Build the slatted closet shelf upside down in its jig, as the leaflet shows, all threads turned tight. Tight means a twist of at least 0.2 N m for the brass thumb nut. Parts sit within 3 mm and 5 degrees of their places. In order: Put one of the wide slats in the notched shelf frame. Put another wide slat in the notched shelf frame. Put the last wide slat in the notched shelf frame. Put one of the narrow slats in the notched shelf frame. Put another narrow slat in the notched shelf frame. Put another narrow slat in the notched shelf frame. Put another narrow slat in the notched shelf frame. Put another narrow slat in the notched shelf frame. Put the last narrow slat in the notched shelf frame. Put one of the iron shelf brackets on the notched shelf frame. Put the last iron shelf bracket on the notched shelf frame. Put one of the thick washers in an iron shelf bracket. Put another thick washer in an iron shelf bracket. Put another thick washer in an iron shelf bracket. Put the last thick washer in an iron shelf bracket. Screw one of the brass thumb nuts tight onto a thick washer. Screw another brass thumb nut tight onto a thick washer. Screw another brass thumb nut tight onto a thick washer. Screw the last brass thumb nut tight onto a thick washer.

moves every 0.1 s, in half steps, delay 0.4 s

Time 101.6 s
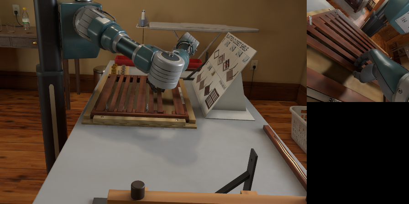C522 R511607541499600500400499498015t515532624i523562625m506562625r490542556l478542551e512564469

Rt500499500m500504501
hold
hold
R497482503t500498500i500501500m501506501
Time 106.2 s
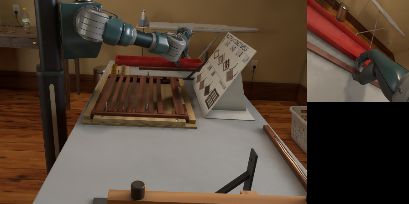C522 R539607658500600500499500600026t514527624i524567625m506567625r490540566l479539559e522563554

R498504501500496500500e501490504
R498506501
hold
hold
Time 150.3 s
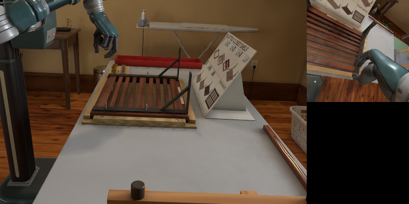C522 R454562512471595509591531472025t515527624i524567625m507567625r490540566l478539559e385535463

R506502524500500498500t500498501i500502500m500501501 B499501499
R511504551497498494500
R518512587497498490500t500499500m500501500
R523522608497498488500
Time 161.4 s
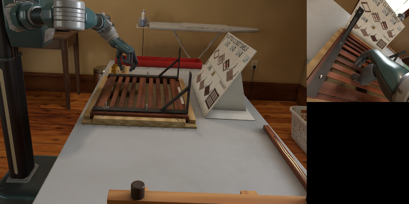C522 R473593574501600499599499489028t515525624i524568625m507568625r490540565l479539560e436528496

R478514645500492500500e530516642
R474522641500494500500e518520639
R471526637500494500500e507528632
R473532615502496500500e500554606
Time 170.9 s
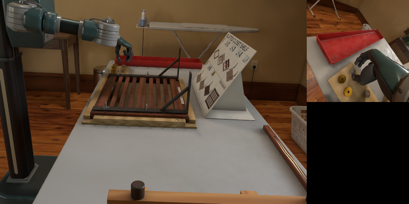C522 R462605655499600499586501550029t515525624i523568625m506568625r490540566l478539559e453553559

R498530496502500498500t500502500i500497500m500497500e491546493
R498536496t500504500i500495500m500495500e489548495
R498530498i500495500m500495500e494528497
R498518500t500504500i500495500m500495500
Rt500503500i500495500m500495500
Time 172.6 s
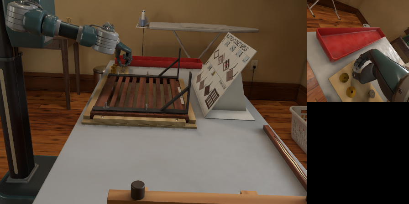C522 R462609654500600500586500550016t515531624i523561626m506561625r491540561l479539555e452559557

R496464372500484500500e480474357
R496472372498484502500r499501499l500501499e466482359
R495476370498484500500e452478356
R496486372498484500500
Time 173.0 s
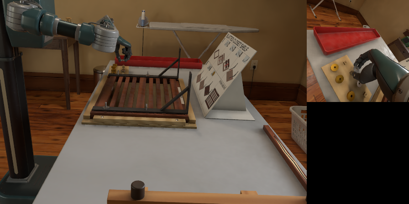C522 R462600641500600500584500554016t515531624i523561626m506561625r491540558l479540553e453555544

R496494376500484500500r500502499l500501499
R496506398500486502500
R497520430
R499524466498496500500
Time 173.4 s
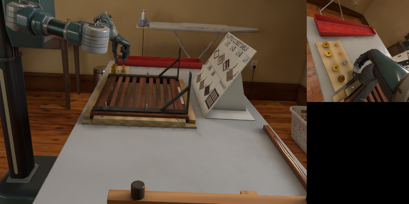C522 R462594611501600500576499565016t515531624i523561626m506561625r490541557l478541552e444550508

R499516490498498500500
R498504500
hold
hold
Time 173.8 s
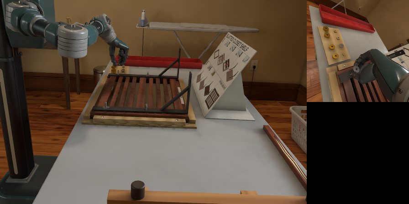C522 R462596593500600501571499570016t515531624i523561626m506561625r490543556l478542551e433550492

R498506502502500504500
R500512502505500506500
R500516502507500505500
R500516502
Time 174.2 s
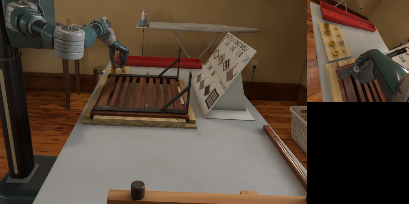C522 R462597592500600500571500571016t515531624i523561626m506561625r490543556l478542551e432551492

R498516502
R498516502t501510497i499494498m500496499
R498518502t500503499i500498499m500499499
R498522502t500499500i500501500m500501500
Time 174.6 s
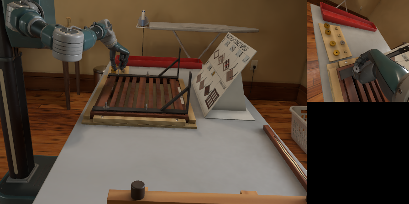C522 R462599592497600504571500571016t515531624i523561626m506561625r490543556l478542551e431553491

Rt500499500i500502500
R498506502t500498500i500502500m500502500
Rt500498500i500502500m500502500
Rt500496500i500504500m500504500
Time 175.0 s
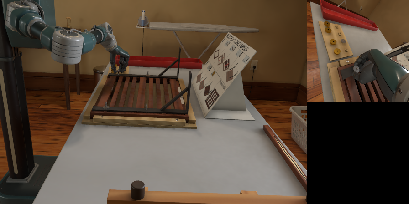C522 R462603592497600504571500571017t515530624i524562625m506562625r490543556l478542551e431554491

Rm500504500
Rt500496500
hold
Rt500501500
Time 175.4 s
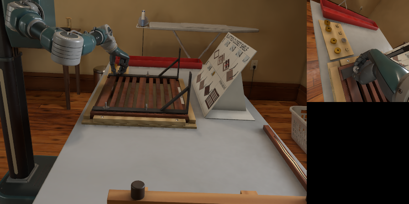C522 R462604592497600504571500571022t515528624i524565626m506564625r490543556l478542551e431555491

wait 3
R498484502e502484498
R498468504
R497454512i500501500r500498502l500499502
R494452525r500499504
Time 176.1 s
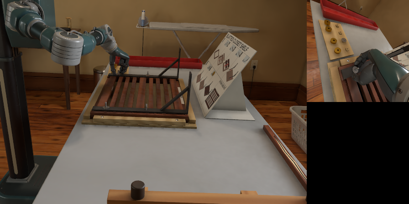C522 R462604592497600504571500571027t515526624i524568626m506567625r490543556l478542551e431555491

R493462557498500500500r500497505l501498505
R495480589496500498500r500499506l500499503
R499504615496500498500m500501501l501498504
R506520620496500496500r500501503e563512614
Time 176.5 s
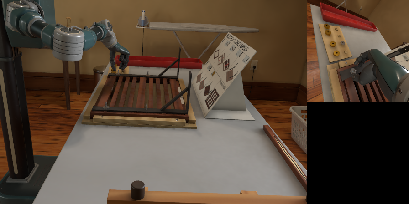C522 R462598593497600504571500571027t515526624i524568626m506567625r490542557l478541552e432552492

R509534614r500500502l501499503e549518612
R510540600498500496500r500500502e534524599
R509542571e519526571
R506536542l500500501
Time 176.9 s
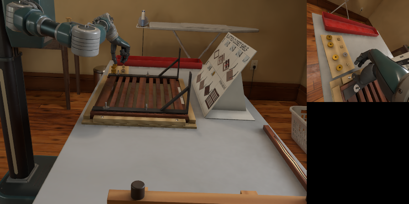C522 R462596614497600501571501571028t515526624i524568626m506568626r490541564l479539557e446552513

R504522516
R499508506500500498500
hold
hold
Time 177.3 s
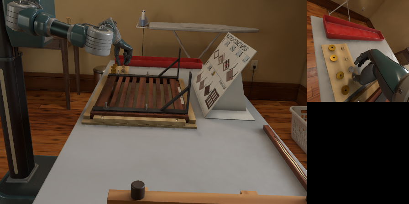C522 R464604629499600500571501571028t515526624i524569626m506569626r490541566l479539559e451556528

hold
R500516500
R500530498t500502501i500496500m500496500
R498538498t500504501i500494500m500494500
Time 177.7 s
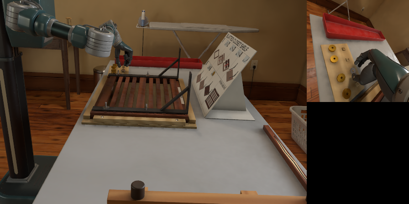C522 R464605630499600500571501571028t515526624i524569626m506569626r490541566l479539559e451557529

R498530500t500504500i500494500m500494500
R498518500t500506500i500494500m500494500
Rt500501500i500494500m500497500
Rt500504499i499498499m500498499
Rt501510497i499496498m500495497r500500498l500501498
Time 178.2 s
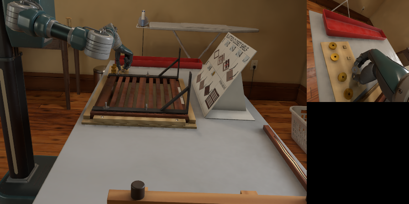C522 R464610629499600500571501571021t515528625i524564626m506564626r490541566l479539559e450560528

Rt501516495i499494497m500493496r500500497l501500497
Ri499493498l501501497
R498500502m499493497r500500497l501501497
R498490502t500509498i499496499m499494498r500500497
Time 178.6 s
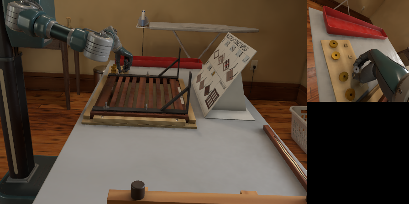C522 R464612629499600500571501571017t515530625i524562626m506562626r490541565l479539559e450561528

R498474502r500500497l500500498
R504458482r500500497l500500498
R511452447m500495498l500500498e491466445
R521454408t501510497r500501497l500501498e475464408
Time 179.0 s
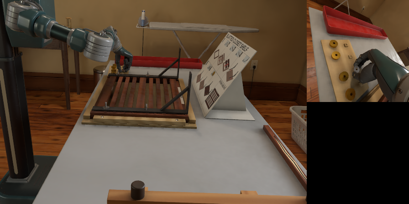C522 R464611629499600500571501571016t516531624i524561625m506562625r490541561l479540555e450561528

R527460381e459462385
R529470367e441468373
R531476362t500510497r499501499l500501499e430472380
R531480362e421476389
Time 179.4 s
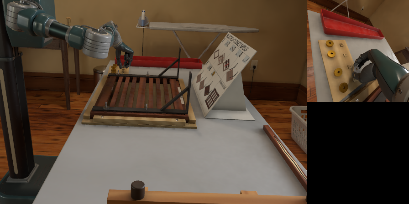C522 R466603620500600500571500571016t515530625i524561625m506562625r490541558l479540552e448555519

R531484362e414478398
R531486360e411476410
R531488360
R531488360
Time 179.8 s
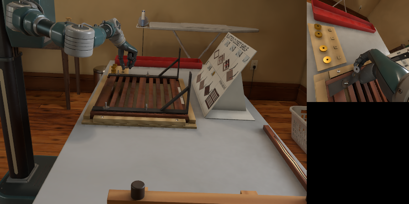C522 R472598596500600500571500571016t515530624i524561625m506562625r490542557l478541551e439550500

R531490362
R533490362
R533492360
R531492360
